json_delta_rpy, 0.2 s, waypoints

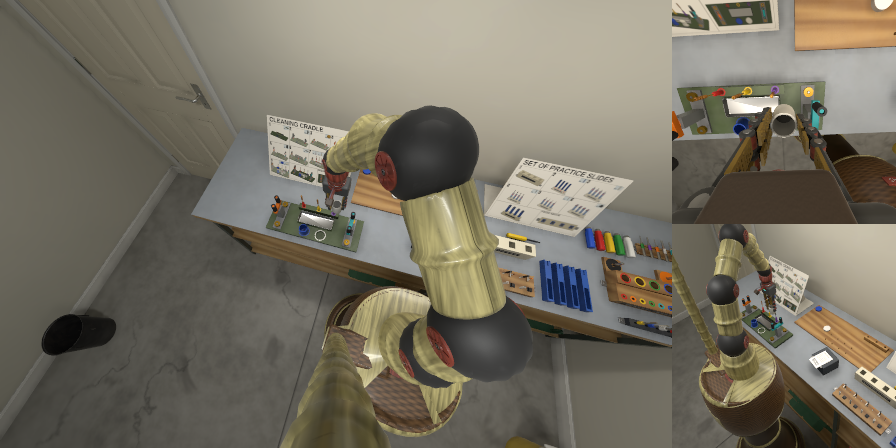R 439 340 209, 1 0 -100, 4 -100 0, 38. Base. Camera 32 214 1017, 37 12 -92, 31 -95 0

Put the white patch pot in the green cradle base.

{"arm": {"position": {"x": -52.3, "y": 34.8, "z": -21.6}, "rotation": {"roll": 0.3, "pitch": 0.5, "yaw": 0.0}, "grip": 0.24}, "base": {"forward": 0.2, "left": 0.2, "turn_left": 0.0}}
